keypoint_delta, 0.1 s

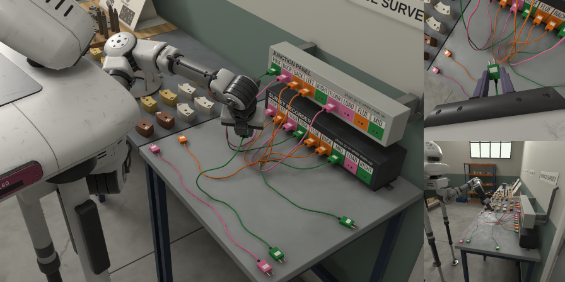R 92 763 1053, 10 86 50, 98 0 -20, 24. Base. Camera 941, 0 60 80, 100 0 0

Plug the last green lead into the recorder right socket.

R537497466539502492490502497 B500500500
